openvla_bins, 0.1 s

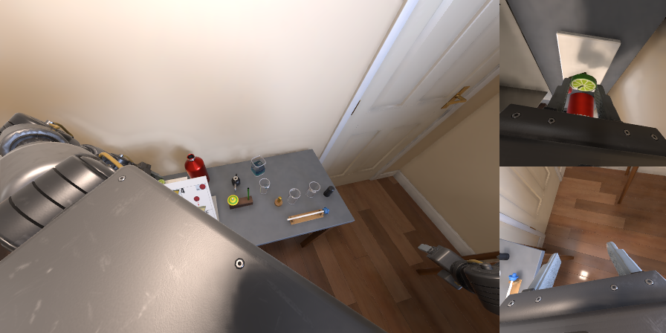R 590 291 517, 42 21 88, 63 63 -45, 81. L -464 80 859, 51 43 75, -13 -82 56, 43. Base. Head 32 54. Camera 817, 0 -58 -81

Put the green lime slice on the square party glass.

128 128 128 128 128 128 188 137 118 119 131 129 142 97 128 128 128 128 128
